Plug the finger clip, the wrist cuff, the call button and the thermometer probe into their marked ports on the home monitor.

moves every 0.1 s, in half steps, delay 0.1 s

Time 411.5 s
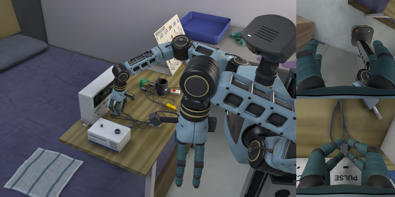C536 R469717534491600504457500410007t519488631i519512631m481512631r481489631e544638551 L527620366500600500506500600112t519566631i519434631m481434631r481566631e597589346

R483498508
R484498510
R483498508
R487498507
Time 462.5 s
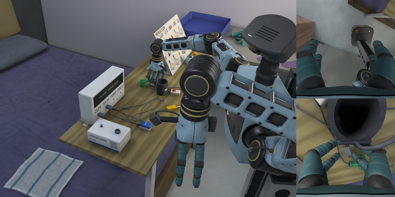C536 R519719605502600498425500434019t518481630i519517630m481517630r481483630e585642576 L527620366500600500506500600112t519566631i519434631m481434631r481566631e596589346

R501532496t500497502i500505502m500505502r500495502
R501528498t500497501
R501518498m500508502r500493502
Rt500498500m500508502
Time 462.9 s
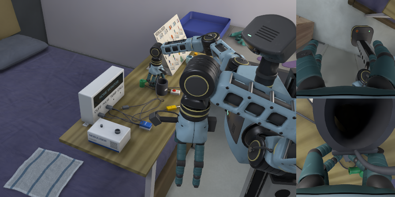C536 R519723604501600498425500434021t518480631i519518631m481514629r481482631e584642576 L527620366500600500506500600112t519566631i519434631m481434631r481566631e596589346

Ri500502500m500508502
Rm500505502
Rm500503501
R504498499m500501501
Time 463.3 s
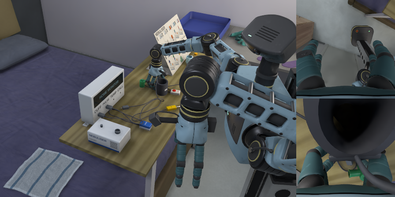C536 R519725604502600498425500434025t518479631i519521631m481522631r481479631e583643576 L526620366500600500506500600112t519566631i519434631m481434631r481566631e596589346

hold
hold
Rt500501500i500499500m500499500r500501500
R504500501t500505500i500495500m500494500r500505500
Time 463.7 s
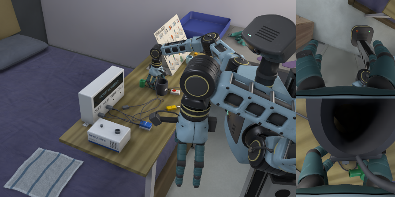C536 R519725604501600498425500434025t518479631i519521631m481522632r481479631e583643576 L527620366500600500506500600112t519566631i519434631m481434631r481566631e596589346

R507502502
Rt500505500i500495500m500494500r500505500
Rt500505500i500495500m500494500r500505500
Rt500505500i500495500m500499500r500501500
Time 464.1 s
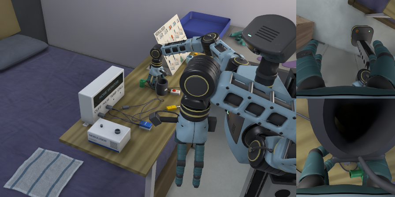C536 R519725605502600498425500434016t518485631i519517631m481518632r481483631e584643576 L527620366500600500506500600112t519566631i519434631m481434631r481566631e596589346

Rt500505500i500494500m500499499
Rt500505500i500494500
Rt500505500i500494500
Rt500506500i500493500
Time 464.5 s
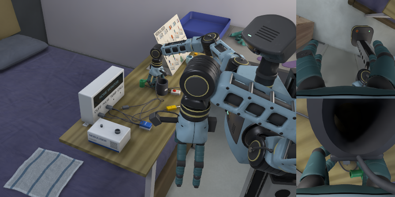C536 R519725605502600498425500434007t518490631i519513632m481518632r481484631e584643576 L527620366500600500506500600112t519566631i519434631m481434631r481566631e596589346

Rt500506500i500493499
Rt500506500i500492499
Rt500505499i500496498r500502499
Rt500514493i500477489m500480492r500520492
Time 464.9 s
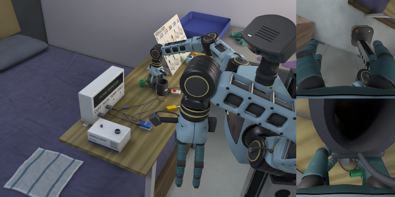C536 R519725604502600498425500434000t519495632i519511633m481518631r481484631e584643576 L527620366500600500506500600112t519566631i519434631m481434631r481566631e596589346

Rt500524484i500462474m500463479r500537479
Rt500531476i500453459m500454466r500545466
Rt500531476
R502490500r500543466
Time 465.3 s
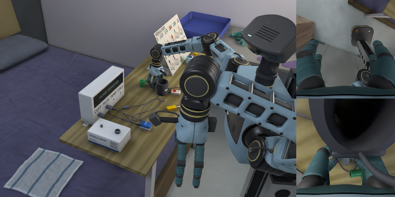C536 R519725604502600498425500434000t519496631i519509632m481516631r481487631e584643576 L527620366500600500506500600112t519566631i519434631m481434631r481566631e596589346

R502470501
R500450502
R498434500
R494432501500498500500
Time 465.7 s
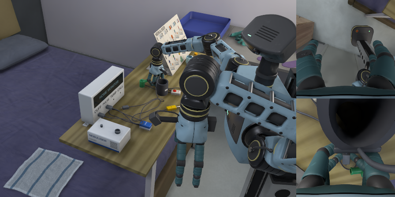C536 R519721605502600498425500434000t519497631i519509632m481516631r481487631e585642576 L527620366500600500506500600112t519566631i519434631m481434631r481566631e596589346

R485440506500492498500
R473450509500488498500
R466464512500484498500
R467474510502486500500
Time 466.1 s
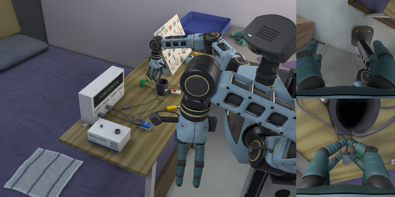C536 R517712606502600498427500431000t519497631i519509632m481516631r481487631e582640576 L527620366500600500506500600112t519566631i519434631m481434631r481566631e596589346

hold
hold
hold
hold
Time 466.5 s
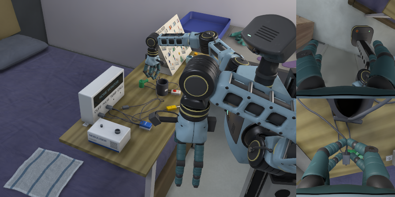C536 R513710607503600498431501428000t519497631i519509632m481516631r481487631e580640575 L526620366500600500506500600112t519566631i519434631m481434631r481566631e596589346

hold
hold
hold
R497498488500492500500
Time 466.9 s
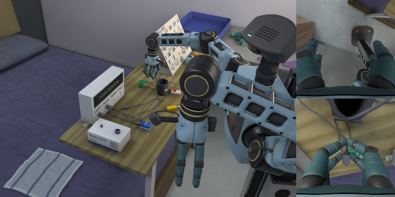C536 R513709607503600499431501428000t519497631i519509632m481516631r481487631e579640575 L527620366500600500506500600112t519566631i519434631m481434631r481566631e596589346

R491498480500486500500
R486498468500480500500
R483498463498476500500
R482498461499474502500
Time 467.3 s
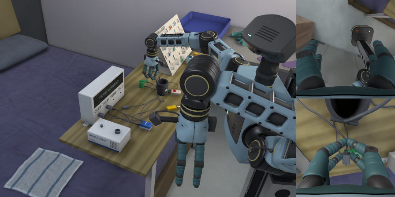C536 R511710604503600499437501422000t519497631i519509632m481516631r481487631e579640575 L527620366500600500506500600112t519566631i519434631m481434631r481566631e596589346

R480498460499474502500
R480498462500474502500
R480500460500476500500
R477502456500476500500
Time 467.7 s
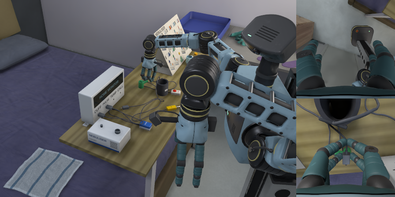C536 R508710599502600499447500415000t519497631i519509632m481516631r481487631e579640575 L527620366500600500506500600112t519566631i519434631m481434631r481566631e596589346

R474504451498476500500
R470506445498474500500
R470508444498474500500
R470508445500476500500e472490488
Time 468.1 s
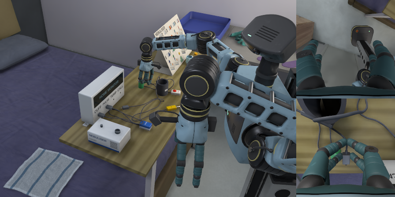C536 R504711590503600499460500408000t519497631i519509632m481516631r481487631e575640573 L527620366500600500506500600112t519566631i519434631m481434631r481566631e596589346

R472506451500478502500e477492491
R481504465500484502500
R491502480
hold
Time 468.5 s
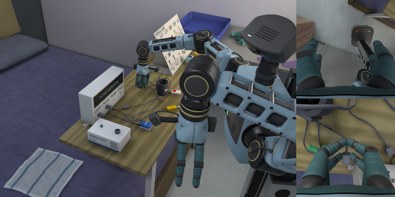C536 R500712584502600499470500405000t519497631i519509632m481516631r481487631e572639572 L527620366500600500506500600112t519566631i519434631m481434631r481566631e596589346

hold
R501498498
hold
R499498496
R489500480500504500500
R478504462500508500500
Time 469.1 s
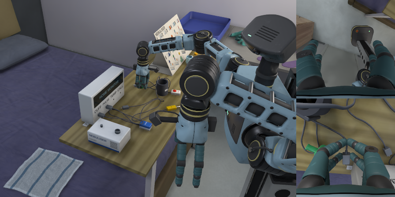C536 R500712584502600499470500405000t519497631i519509632m481516631r481487631e572639572 L527620366500600500506500600112t519566631i519434631m481434631r481566631e596589346

R465506443502512500500
R461508433502514500500
R458510430502516500500
R462510429500516502500
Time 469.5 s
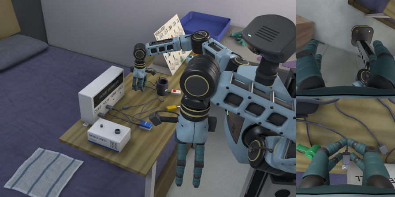C536 R495713576503600500464500407000t519497631i519509632m481516631r481487631e566639570 L527620366500600500506500600112t519566631i519434631m481434631r481566631e596589346

R465512434501514506500
R473512441502510508500
R481510457
R492504475501504504500
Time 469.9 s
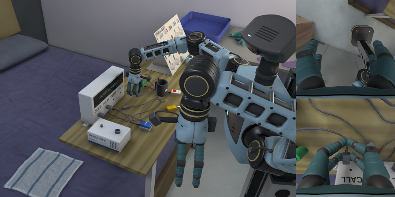C536 R489715566500600501458501409000t519497631i519509632m481516631r481487631e563639568 L527620366500600500506500600112t519566631i519434631m481434631r481566631e596589346

hold
hold
hold
hold
R489500507e487496491
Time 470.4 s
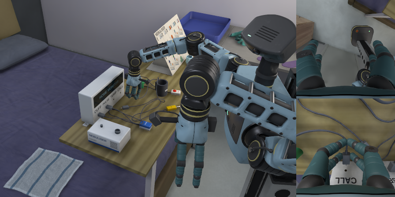C536 R488716564499600501457500410000t519497631i519509632m481516631r481487631e562639568 L527620366500600500506500600112t519566631i519434631m481434631r481566631e596589346

R479500513500498502500e476496485
R471500517
R473500515
R476500512
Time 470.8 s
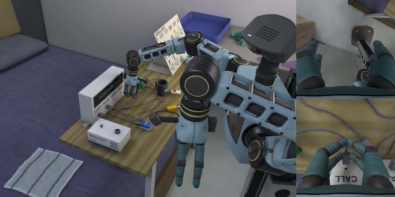C536 R485716566499600501457500410000t519497631i519509632m481516631r481487631e559639565 L527620366500600500506500600112t519566631i519434631m481434631r481566631e596589346

R482500511
hold
R495498503
hold
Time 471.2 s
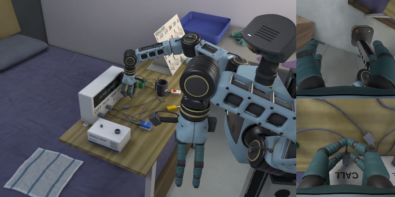C536 R482716567499600501458500409000t519497631i519509632m481516631r481487631e557639564 L527620366500600500506500600112t519566631i519434631m481434631r481566631e597589346

hold
R500498500
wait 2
R498498500500498502500
R495498503501498504500
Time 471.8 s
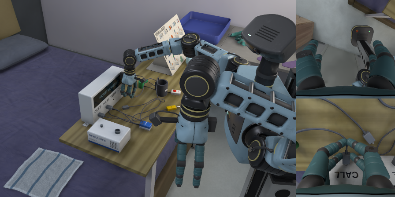C536 R482716567499600501458500409000t519497631i519509632m481516631r481487631e556639563 L527620366500600500506500600112t519566631i519434631m481434631r481566631e596589346

R493500504501500506500
R491500504501500506500
R489500507504500507500
R487500507504500507500
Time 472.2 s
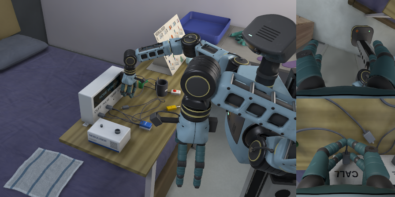C536 R481716568496600502458500409000t519497631i519509632m481516631r481487631e556640564 L527620366500600500506500600112t519566631i519434631m481434631r481566631e596589346

R487500507504500507500
R485498508504500507500
R483500508502500508500
R482500509502500508500
